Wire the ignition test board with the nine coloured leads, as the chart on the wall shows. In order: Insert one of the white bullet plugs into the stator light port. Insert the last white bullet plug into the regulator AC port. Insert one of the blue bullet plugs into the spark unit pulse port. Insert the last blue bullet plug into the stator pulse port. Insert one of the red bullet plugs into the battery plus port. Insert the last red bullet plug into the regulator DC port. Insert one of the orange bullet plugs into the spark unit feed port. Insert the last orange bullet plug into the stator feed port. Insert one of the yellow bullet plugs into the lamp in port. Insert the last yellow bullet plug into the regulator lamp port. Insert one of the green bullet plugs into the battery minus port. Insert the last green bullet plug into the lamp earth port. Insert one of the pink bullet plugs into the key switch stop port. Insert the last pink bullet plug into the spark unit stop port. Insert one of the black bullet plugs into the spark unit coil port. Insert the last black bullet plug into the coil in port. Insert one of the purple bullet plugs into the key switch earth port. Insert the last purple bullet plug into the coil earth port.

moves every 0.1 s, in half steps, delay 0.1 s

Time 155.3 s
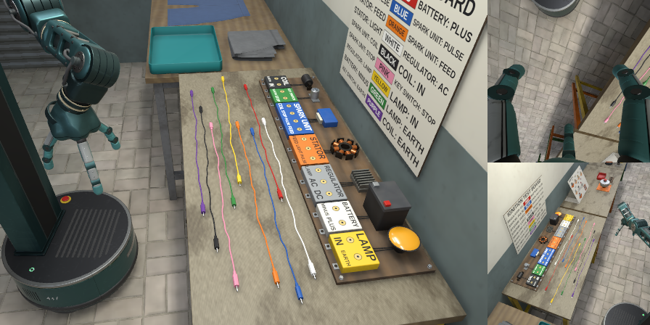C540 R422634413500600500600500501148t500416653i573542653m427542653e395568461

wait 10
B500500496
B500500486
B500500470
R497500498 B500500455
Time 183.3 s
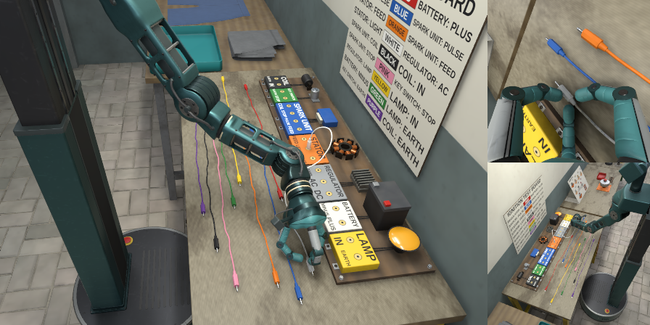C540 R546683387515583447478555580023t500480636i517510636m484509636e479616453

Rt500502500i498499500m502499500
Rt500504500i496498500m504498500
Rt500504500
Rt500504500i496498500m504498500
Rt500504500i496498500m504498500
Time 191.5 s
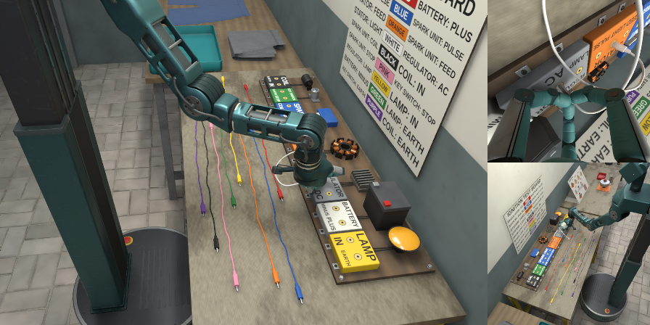C540 R563670448549567556543426551002t500495633i510506637m491505637e482613450

R501500503501500498500
hold
hold
hold
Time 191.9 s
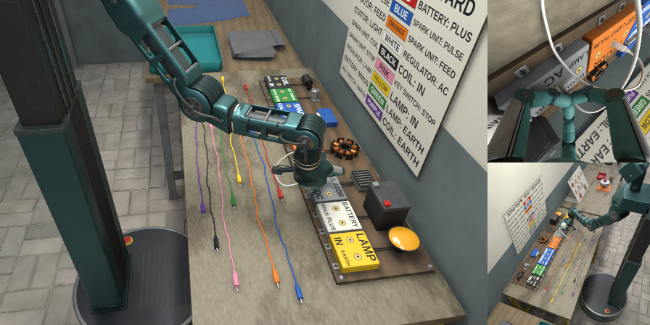C540 R563670449549566556543425551001t500495633i510506637m491505637e481613450

hold
Rt500503498i488493489m513493489
Rt500493502i499499496m501499496
Rt500486504i507504499m493504499
Rt500486504i508505499m491505499
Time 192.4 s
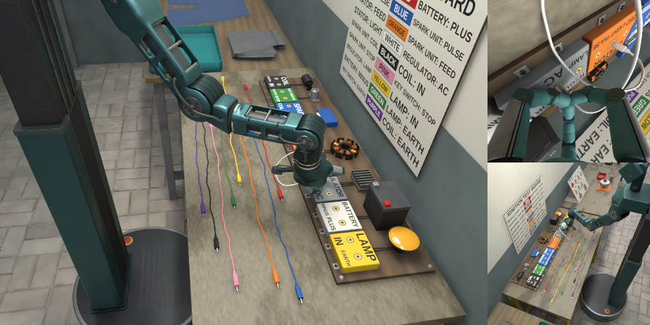C540 R563670449549566556543425551006t500490634i511506635m490506636e481613450

Rt500488503i508505501m491505501
Rt500496501i504502501m496502501
Rt500497501
R498498496
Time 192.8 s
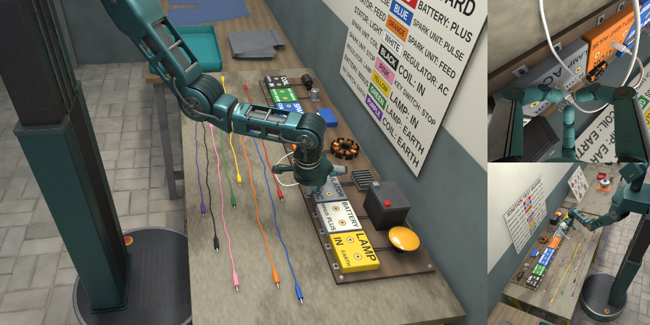C540 R563669449549566556543425551023t500481636i518510636m482510637e481613450

R485480487501502503500t500497501
R470460480501506505500i499500500
R462448485505516512500t500501500
R462448499508524514500
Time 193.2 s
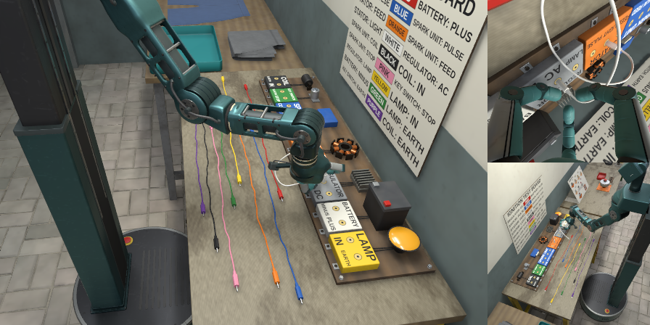C540 R558663446550568554549427547025t500479637i517510636m483510637e478616450

R467450518512530507500
R469458531515532497500
R472466537518534489500
R474472538519534488500
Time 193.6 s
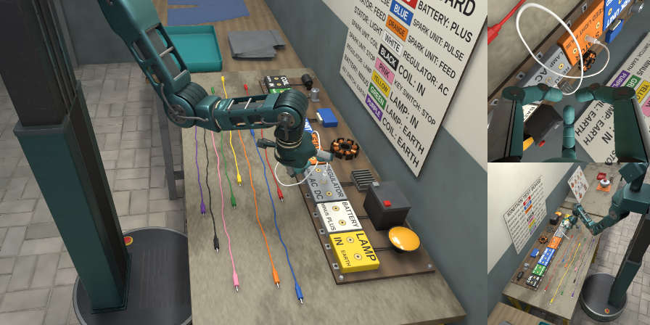C540 R552654450561563548557423528023t500480637i517510636m483510637e469622454

R475478539518532489500
R476484537519532495500
R477488535521534500500
R478492534521532503500
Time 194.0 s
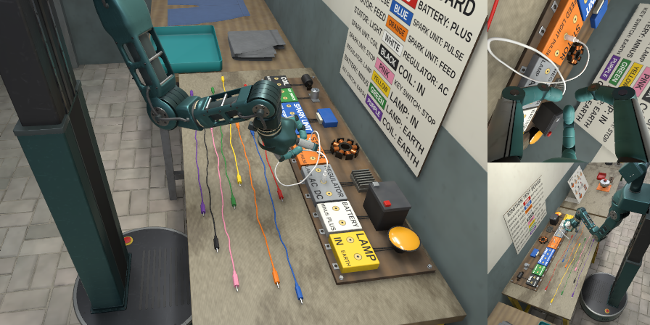C540 R547650458574555538558419504023t500480637i517510636m483510637e458627460

R478496534522530506500
R480500535526530508500
R480502535526528510500
R481504533525528512500
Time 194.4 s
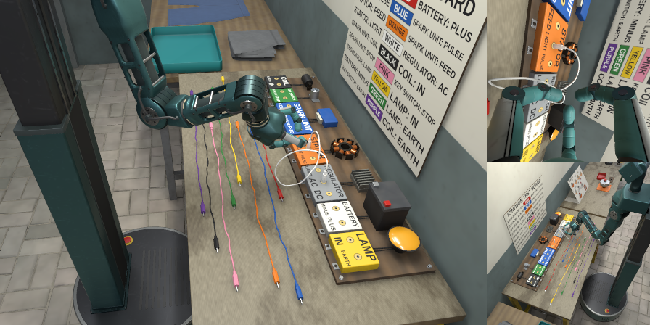C540 R543649464579553531560423478023t500480637i517510636m483510637e451629464

R480504530524526514500
R483504530525524517500
R483504530527524518500
R484504528526524519500
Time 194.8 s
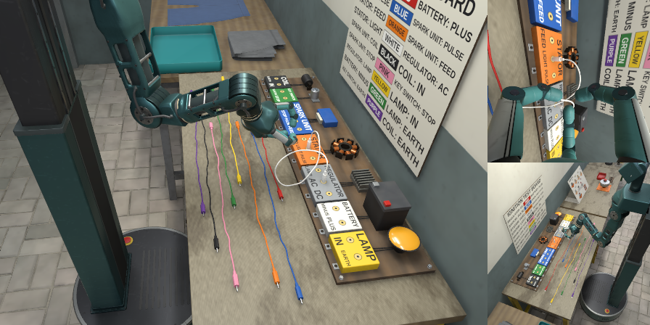C540 R540650471578557526562437454023t500480637i517510636m483510637e447630466

R483504525526522519500
R483504525525522521500
R485504526525520521500
R485502526524520523500
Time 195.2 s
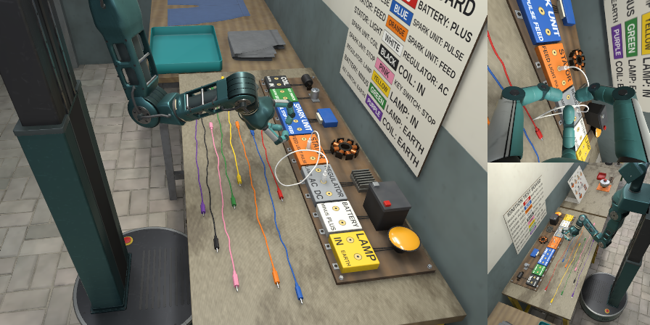C540 R536651476573564524561456434023t500480637i517510636m483510637e445630467

R485504526526518524500
R485504526525518526500
R485504526524516527500
R485502526524516527500
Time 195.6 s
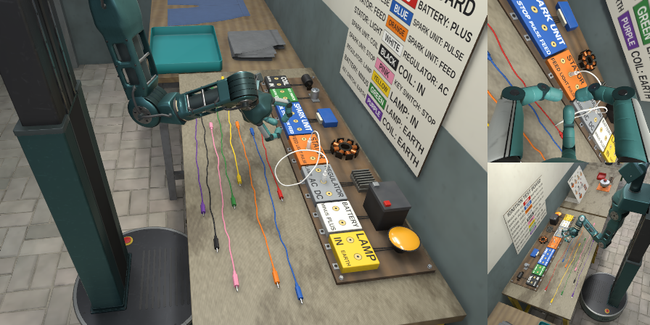C540 R533652481564572527557479421023t500480637i517510636m483510637e446630467

R486502524523514529500
R486504524522514531500
R485506526519512531500
R482506527519510531500
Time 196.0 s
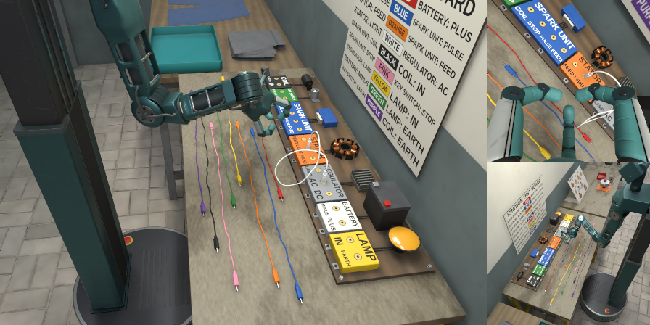C540 R529653487551580532550503414023t500480637i517510636m483510637e448630467

R482508527518508533500
R483510525518508533500
R484512528517506535500
R483512530516504537500
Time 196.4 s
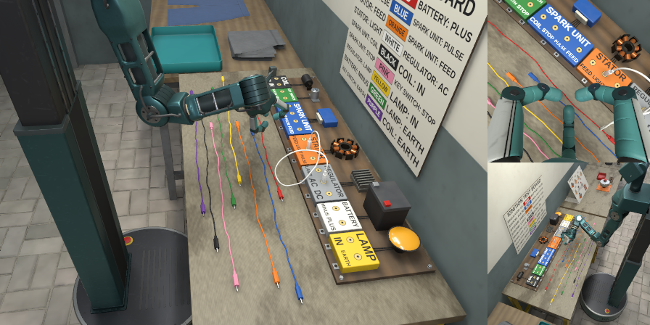C540 R525655493533585540542525413023t500480637i517510636m483510637e452629467

R480516530513502537500
R480520530511502536500
R479526532511500536500
R480532535511500536500
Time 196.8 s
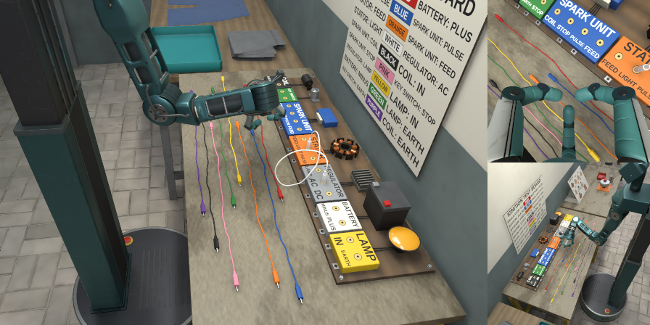C540 R520659499510587548532543415023t500480637i517510636m483510637e456628467

R483540534511502536500
R485548531511506534500
R487556527508508526500
R492554523504510516500
